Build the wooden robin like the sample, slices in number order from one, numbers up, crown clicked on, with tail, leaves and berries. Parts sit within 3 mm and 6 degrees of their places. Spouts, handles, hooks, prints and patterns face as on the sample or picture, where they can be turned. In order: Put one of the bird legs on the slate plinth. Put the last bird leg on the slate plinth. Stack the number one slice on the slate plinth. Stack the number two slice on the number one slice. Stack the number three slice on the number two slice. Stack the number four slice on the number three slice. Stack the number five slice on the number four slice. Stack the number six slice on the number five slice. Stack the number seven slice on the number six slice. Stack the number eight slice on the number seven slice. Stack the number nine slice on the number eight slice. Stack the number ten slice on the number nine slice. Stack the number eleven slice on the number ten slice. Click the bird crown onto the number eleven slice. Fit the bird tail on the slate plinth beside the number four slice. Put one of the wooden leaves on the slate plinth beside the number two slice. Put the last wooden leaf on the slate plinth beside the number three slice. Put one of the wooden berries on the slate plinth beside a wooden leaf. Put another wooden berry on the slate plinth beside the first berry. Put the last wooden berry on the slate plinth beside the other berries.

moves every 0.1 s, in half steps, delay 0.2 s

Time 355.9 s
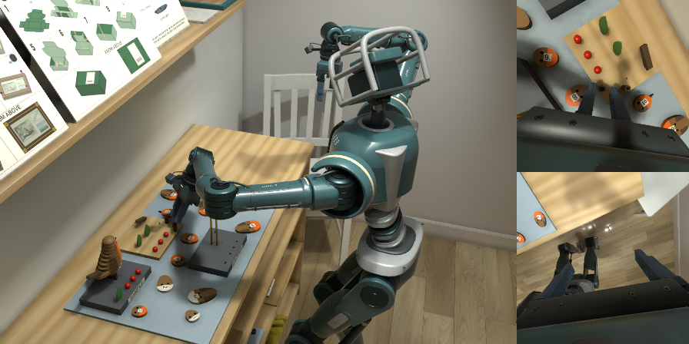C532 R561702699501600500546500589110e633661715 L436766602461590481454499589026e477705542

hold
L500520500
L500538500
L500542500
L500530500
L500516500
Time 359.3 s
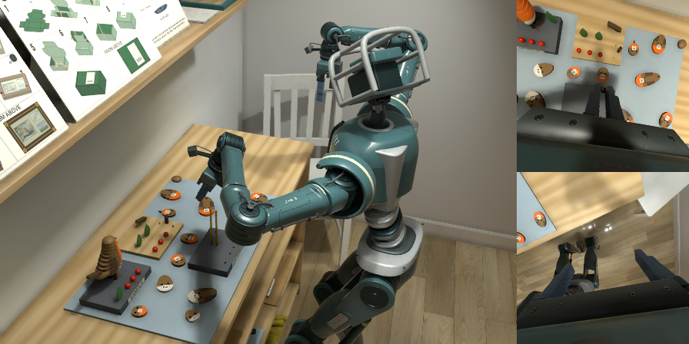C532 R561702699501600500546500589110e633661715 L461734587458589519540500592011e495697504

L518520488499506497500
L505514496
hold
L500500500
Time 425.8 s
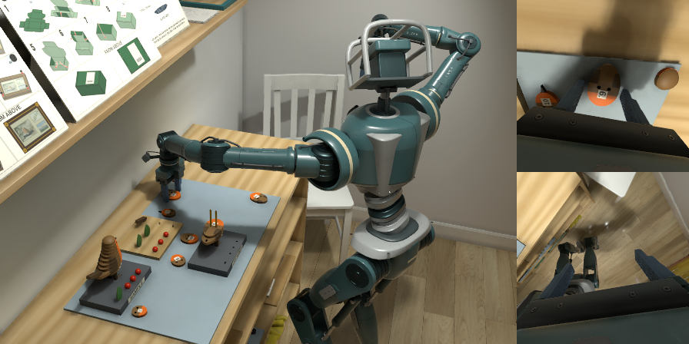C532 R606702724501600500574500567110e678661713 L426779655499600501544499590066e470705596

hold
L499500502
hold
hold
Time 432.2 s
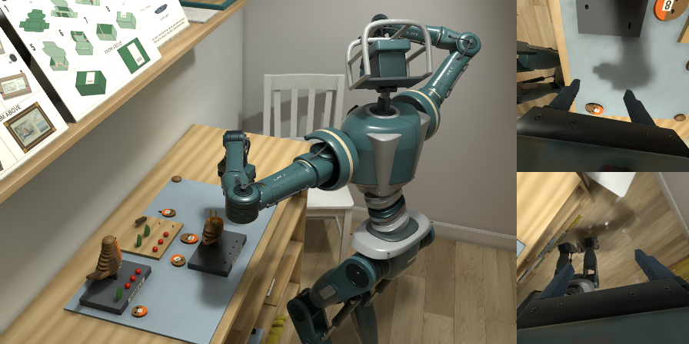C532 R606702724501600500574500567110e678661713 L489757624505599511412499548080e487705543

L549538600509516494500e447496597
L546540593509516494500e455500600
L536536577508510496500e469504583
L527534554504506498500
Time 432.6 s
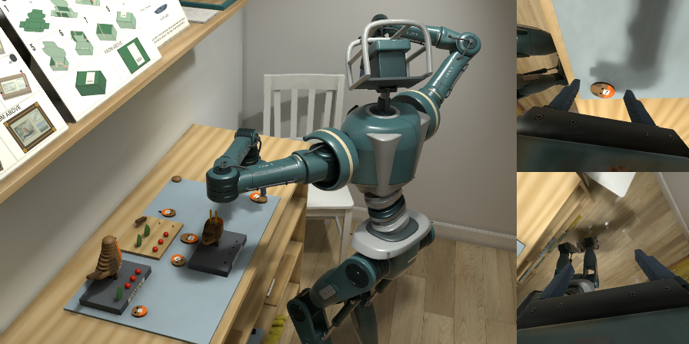C532 R606702724501600500574500567110e678661713 L498764643510598515418500557080e477704559

L513528530
L506522513
L501512503
hold
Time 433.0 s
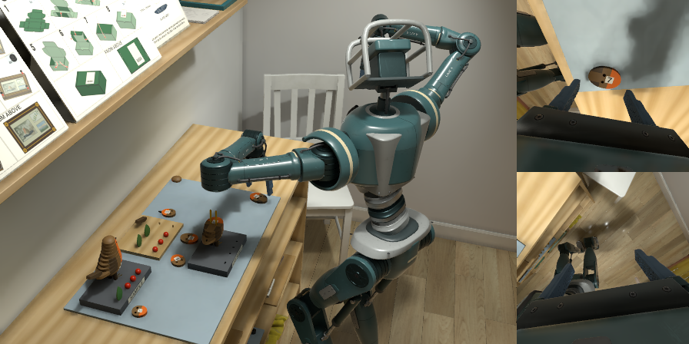C532 R606702724501600500574500567110e678661713 L503771653512598517421500561080e472706574

hold
hold
L499500502
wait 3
L500520500502498501500
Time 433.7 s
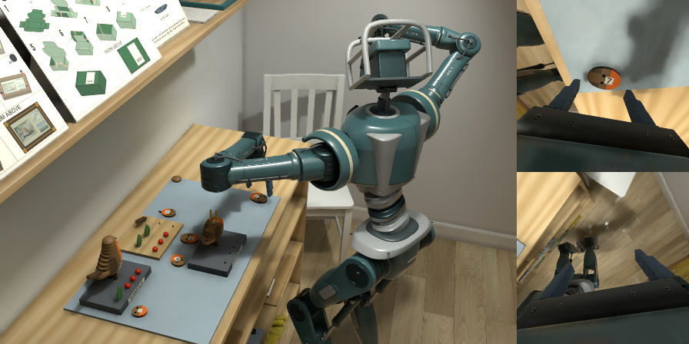C532 R606702724501600500574500567110e678661713 L503771653512598517420499561080e472706574

L499536502
L500538500
L500526500
L500514500
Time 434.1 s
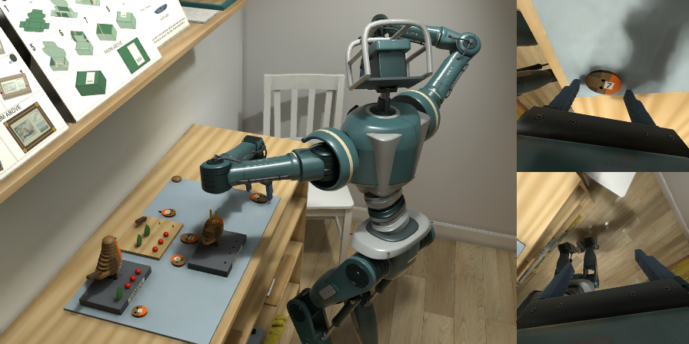C532 R606702724501600500574500567110e678661713 L503777653512598518420499560080e472709574

hold
hold
L500500500
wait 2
L500500500501500498479
hold
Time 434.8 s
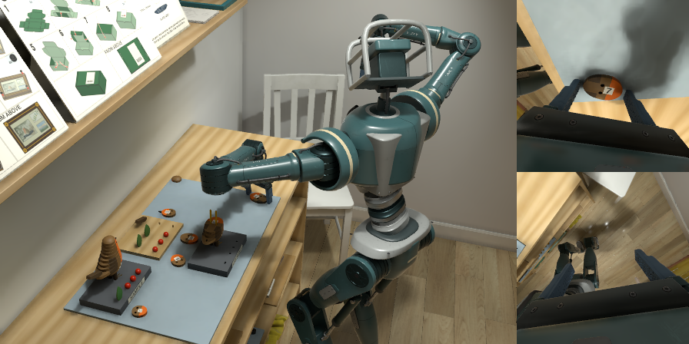C532 R606702724501600500574500567110e678661713 L503779653512598518420499560080e472709575

hold
hold
hold
hold
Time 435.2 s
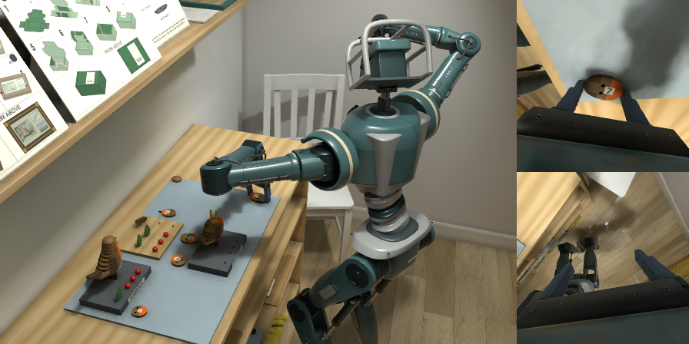C532 R606702724501600500574500567110e678661713 L503779653512597518420499560066e472709574

L500500500500500500490
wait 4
L501478498
L497456493500502500500
L488434475499512502500
L477422451500526500500
L467418427500542500500
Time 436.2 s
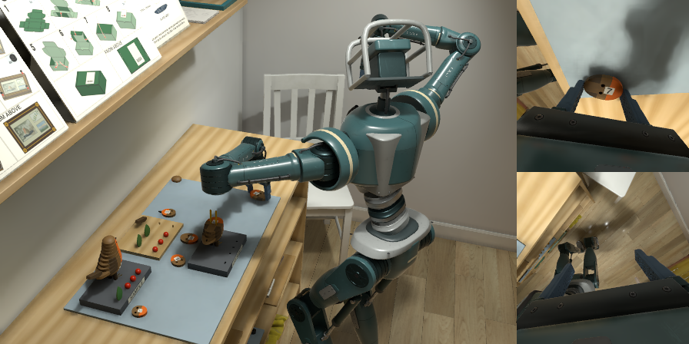C532 R606702724501600499574500567110e678661713 L503774653512597519420499560066e472708573

L459424410498552499500
L456432401498558499500
L451440397498560499500
L448446394500560500500
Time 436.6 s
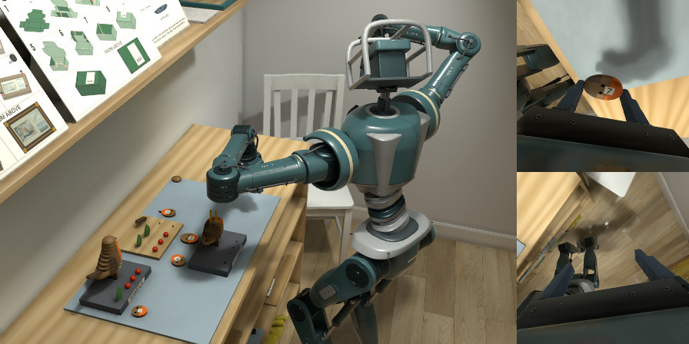C532 R606702724501600499574500567110e678661713 L495756636517598514444498583066e481704551

L448448391500560500500
L447454388498558499500
L447458392497556501500e540514462
L456468411497546501500e529514474
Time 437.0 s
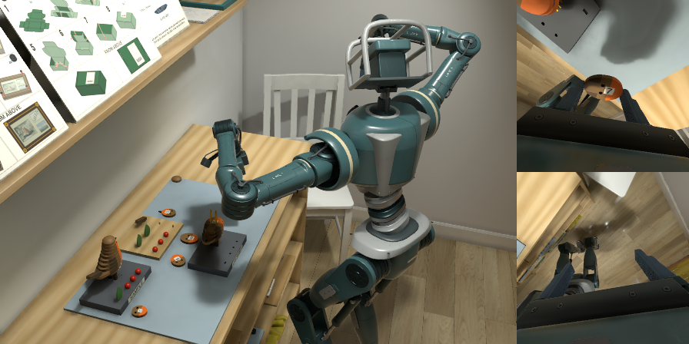C532 R606702724500600499574500567110e678661713 L486745616520598507479497598066e490705540

L466478429498536499500e522510481
L471484440498530499500
L469488441499526502500e519494482
Re500500500 L468492440499520502500e526482479
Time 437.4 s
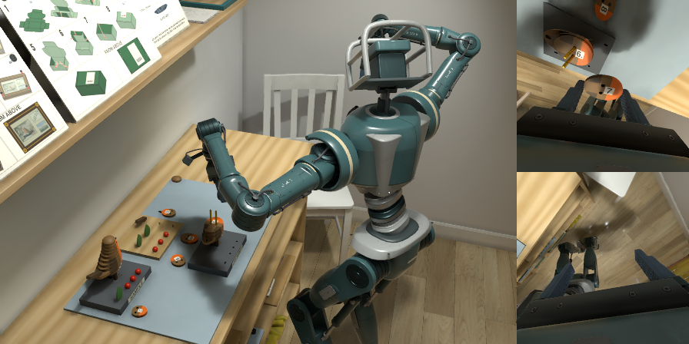C532 R606701724500600500574500567110e678661713 L476738595521598499516498599066e498708532

L472498445500512500500e525480481
Re500500500 L483508465e519486486
L491514484e513490492
hold
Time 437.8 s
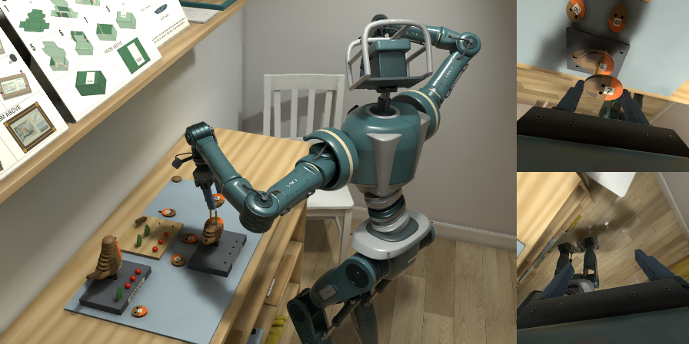C532 R606702724501600500574500567110e678661713 L470737584520598496528498596066e502705529

L500502500
hold
hold
hold
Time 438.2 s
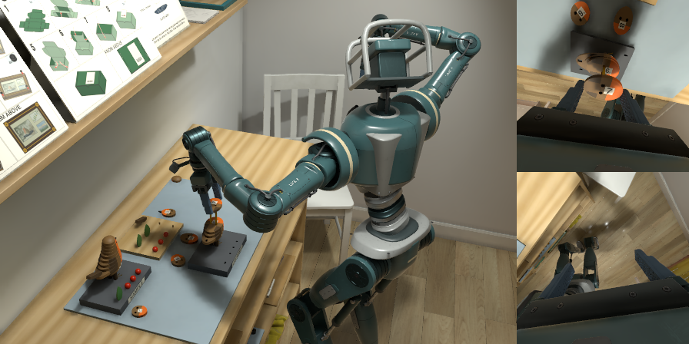C532 R606702724501600500574500567110e678661713 L469738582520598496529498596066e503704527

L500510500499502502500
L500522500
L500532500e506488499
L500538500e508486496
L500546500
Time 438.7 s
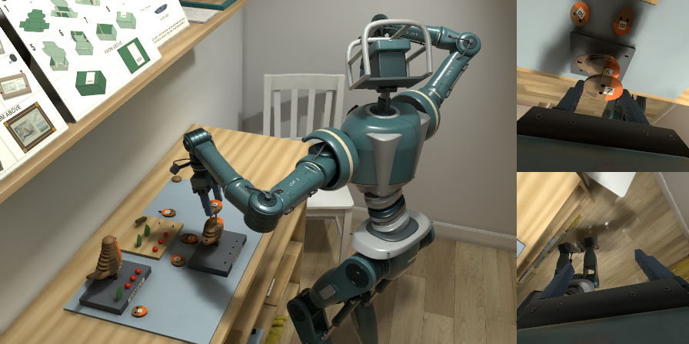C532 R606702724501600500574500567110e678661713 L469741582519598495529499596066e504704527

L500552500500500500500
L500542500
L500526500
L500512500
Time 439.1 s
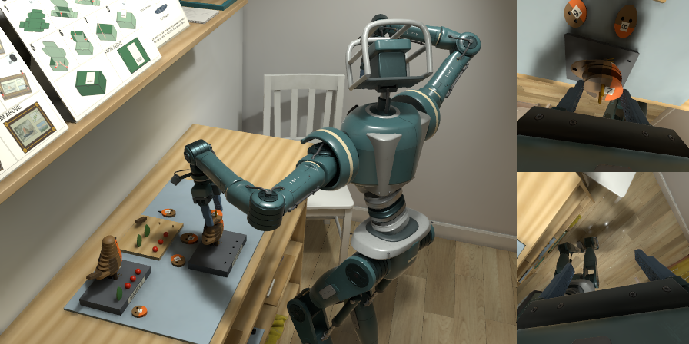C532 R606702724501600500574500567110e678661713 L469752582519598495529499596066e505701526

hold
hold
L500502500500500500510
L500502500500500500509
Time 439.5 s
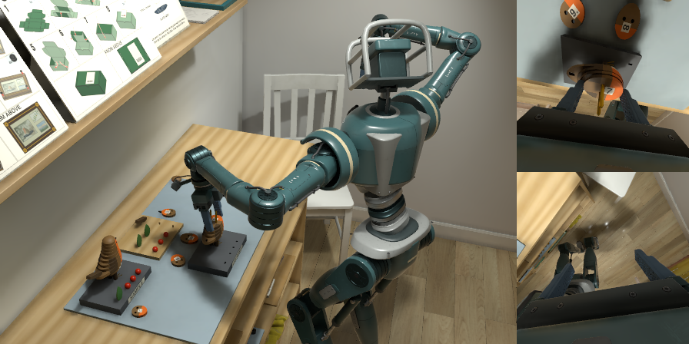C532 R606702724501600500574500567110e678661713 L469754582519598495530499596066e505701526

L500500500
hold
hold
hold
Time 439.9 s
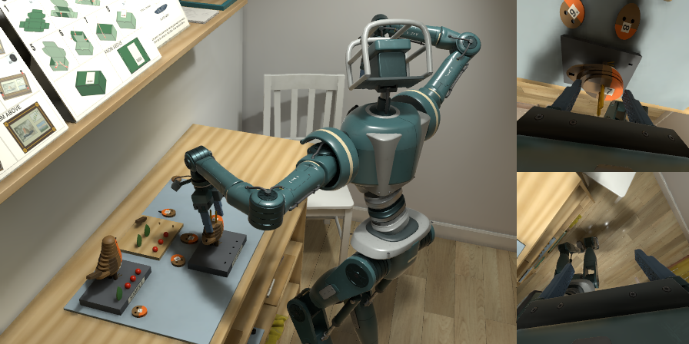C532 R606702724501600500574500567110e678661713 L469754582519598495530499596075e505701526

L499488502
L494476501
L479478510501500503500
L458492520501498506500
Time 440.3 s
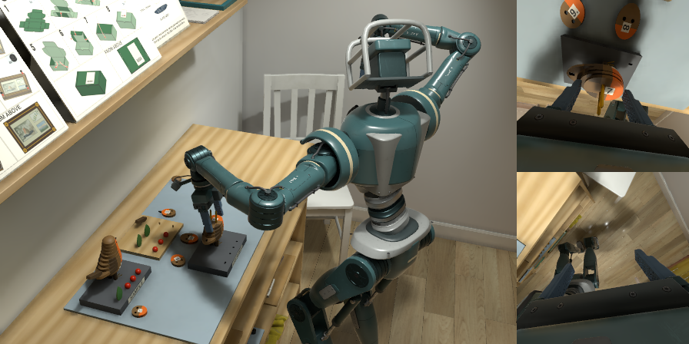C532 R606702724501600500574500567110e678661713 L469752582519598495530499596075e505701526

L440522529502498511500
L430548540505498518500
L435566541506498521500
L445572536506498521500
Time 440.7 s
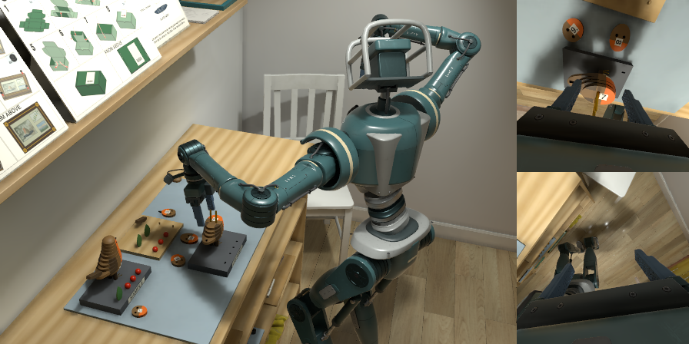C532 R606702724501600500574500567110e678661713 L459753587513599497529500596075e498702532

L461568527505498518500
L476556518504498512500
L488540507
L496526502501500503500
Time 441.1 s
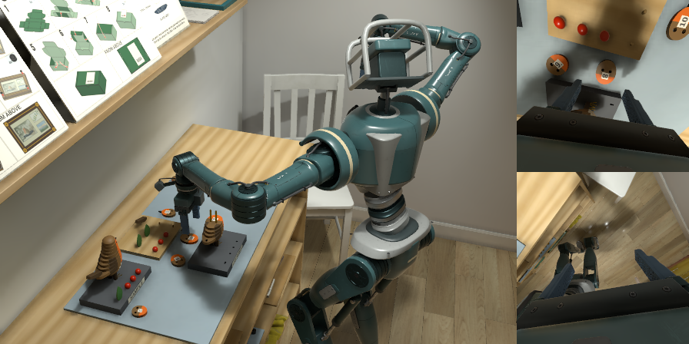C532 R606702724501600500574500567110e678661713 L449767594501600500527500596075e494703535

hold
hold
L500500500
hold
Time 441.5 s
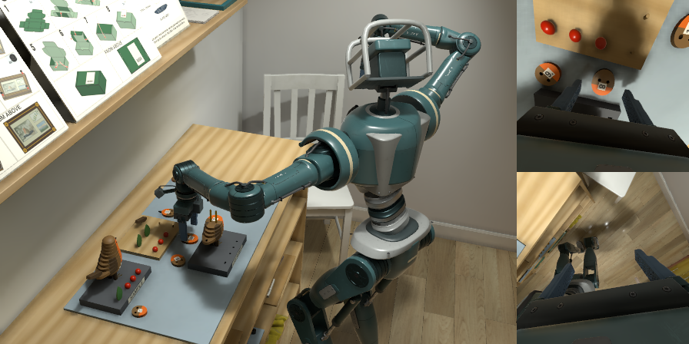C532 R606702724500600500574500567110e678661713 L448772594499600501527500596075e493703536

hold
L500520500502500501484
L500536500502502501500
L500538500
L500526500
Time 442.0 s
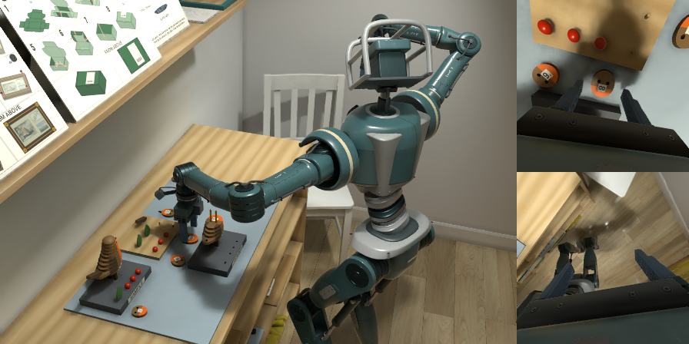C532 R606702724500600500574500567110e678661713 L448775594498600501527499596065e493703536

L500514500
hold
hold
hold
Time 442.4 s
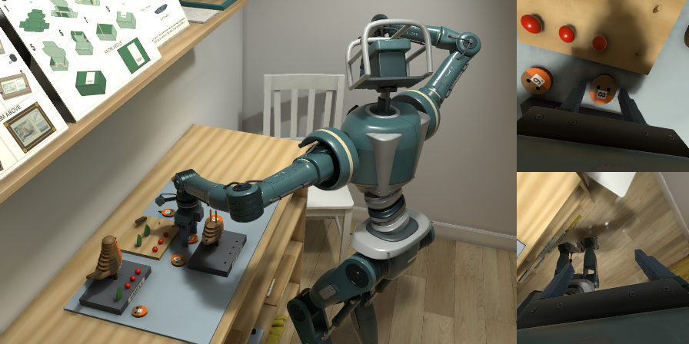C532 R606702724501600500574500567110e678661713 L447779595498600501528499596059e492704537

hold
L500500500500500500478
hold
hold
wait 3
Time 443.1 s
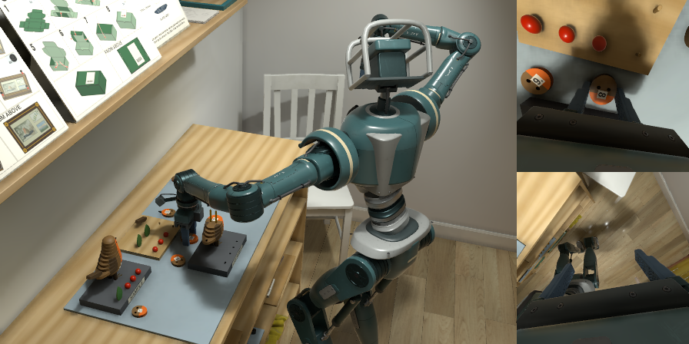C532 R606702724501600500574500567110e678661713 L447779595498600501528499596045e492704537

hold
L500500500501500498490
hold
L500500500500500500500
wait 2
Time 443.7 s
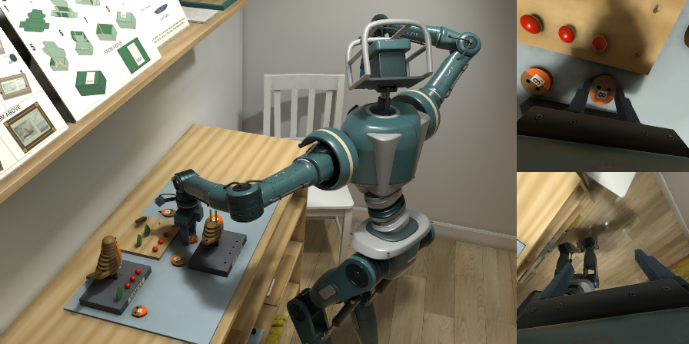C532 R606702724501600500574500567110e678661713 L447779595499600502528499596045e492704537

hold
L500480500
L501456498500494500500
L501436498500476500500
L503426499500456500500e509500489
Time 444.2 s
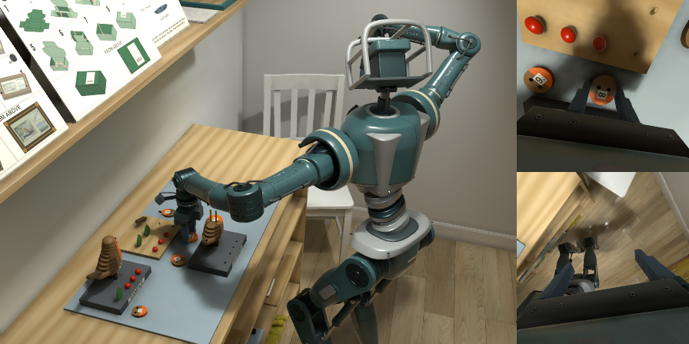C532 R606702724501600500574500567110e678661713 L448775594498600502526499597045e493703536

L504424498500442500500e508504491
L506426494500436500500
L509428494500434500500
L512430493498434499500
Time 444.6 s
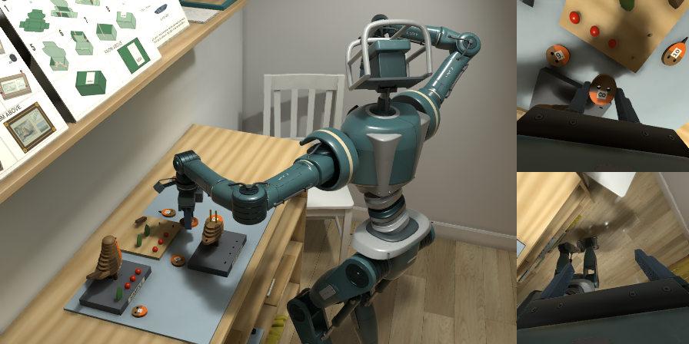C532 R606702724501600499574500567110e678661713 L448761594498600502493498600045e495703534

L517432492498434499500
L522434488500434500500
L528436483500434500500
L535442480501436498500
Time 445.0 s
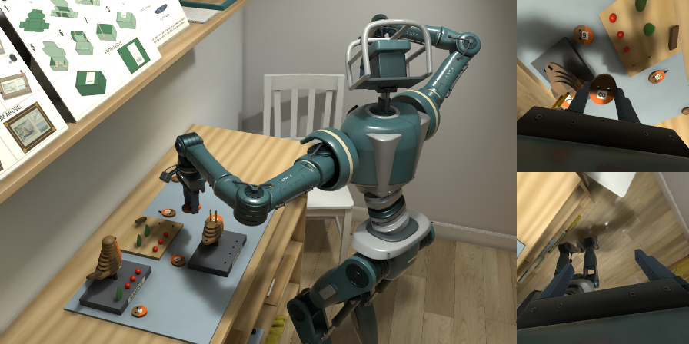C532 R606702724501600500574500567110e678661713 L452746592498600501447498585045e497703533

L544454477500436500500e526502479
L550468471500436500500e537498474
L552494469500448500500e550484468
L548516474499462497500e555470467
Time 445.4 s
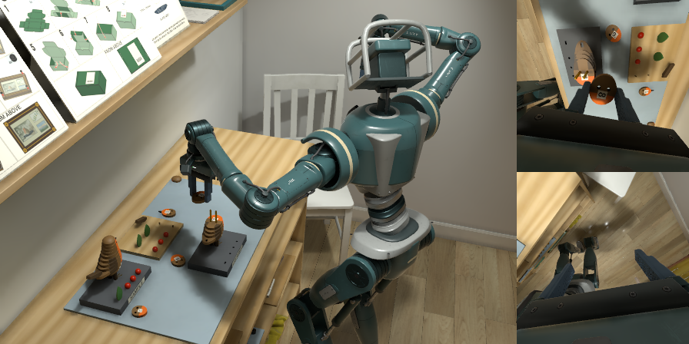C532 R606702724501600499574500567110e678661713 L460735587498600501414497550045e501702529

L530524484499480497500
L512522493500492500500
L501516498
L500506500
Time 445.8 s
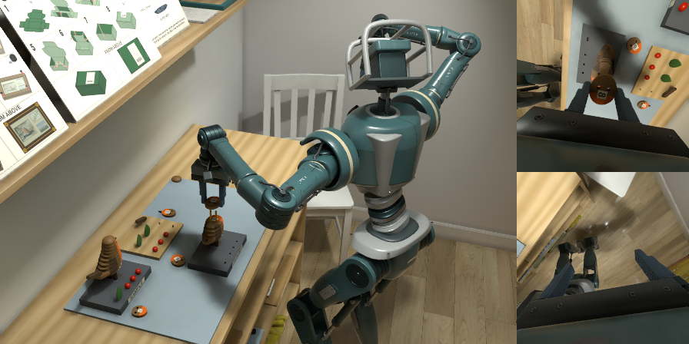C532 R606701724501600500574500567110e678661713 L468737583499600500404499529045e511698523

hold
hold
hold
L502510501
L501520503501502498500
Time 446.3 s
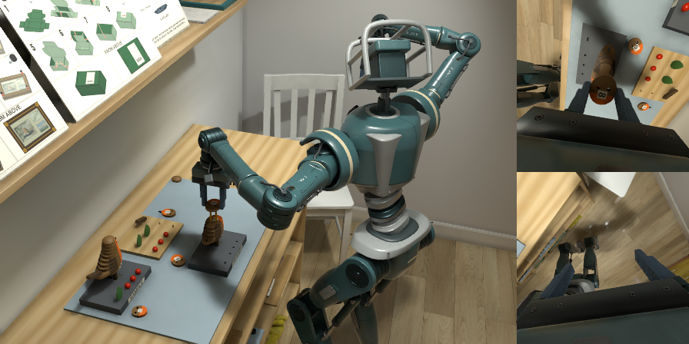C532 R606702724501600500574500567110e678661713 L468739583498600500404498528045e512698523

L502528501
L500530500
L500538500
L500544500
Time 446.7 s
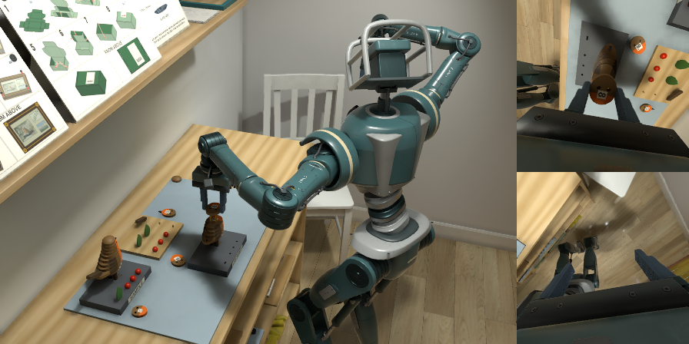C532 R606702724501600500574500567110e678661713 L469744583499600501404499529045e513698522

L500536500
L500524500
hold
L500502500
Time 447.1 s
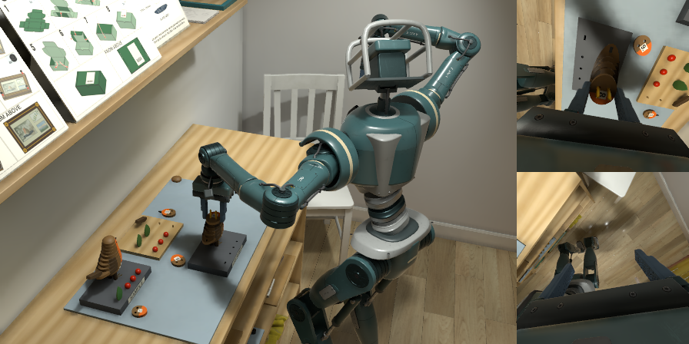C532 R606702724501600500574500567110e678661713 L468751583499600501404499529045e513697522

L500500500
hold
L500500500500500500510
L500500500500500500509
hold
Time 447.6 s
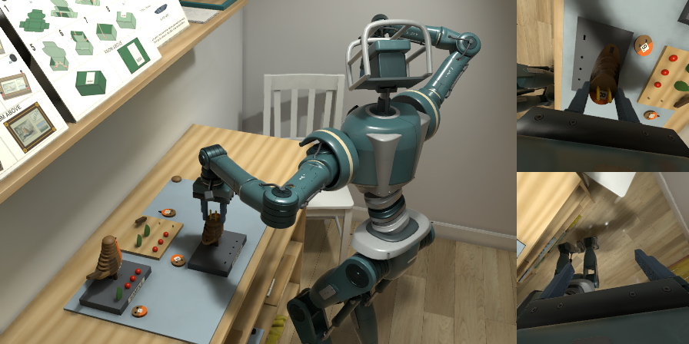C532 R606702724501600500574500567110e678661713 L468752583499600501404499529051e513697522

hold
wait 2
L499486497
L496472492500498500500e501510498
L486464474497488501500e509504494
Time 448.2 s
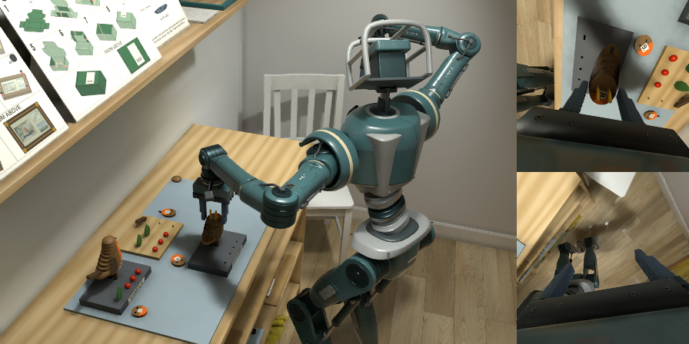C532 R606702724501600500574500567110e678661713 L468751583499600501404499529054e513697522

L471466457494476501500e508498496
L446478445490460501500e493494503
L425498443487446501500e470498516
L419530456484438499500
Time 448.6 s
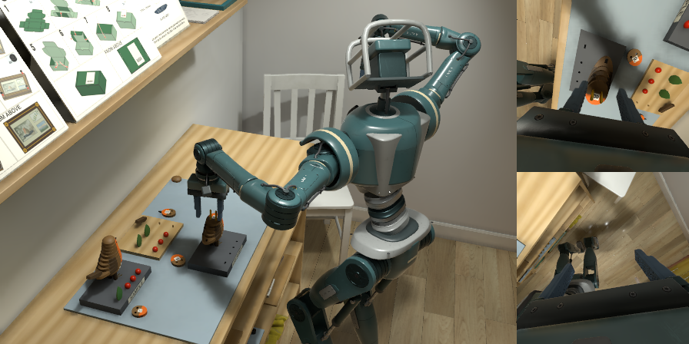C532 R606702724500600500574500567110e678661713 L464745576498600498401499517054e514697522

L423558471484438499500
L439580483485438497500
L458590491485442497500
L476584496488456497500
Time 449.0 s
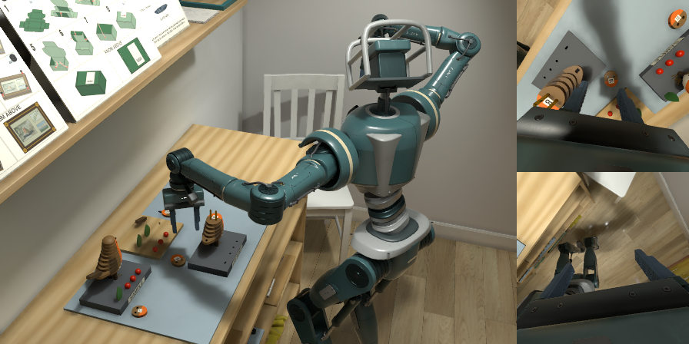C532 R606702724500600499574500567110e678661713 L446755567505599487406500467054e503698528

L488570497492470497500
L496548499498484499500
L499530502
L502514501
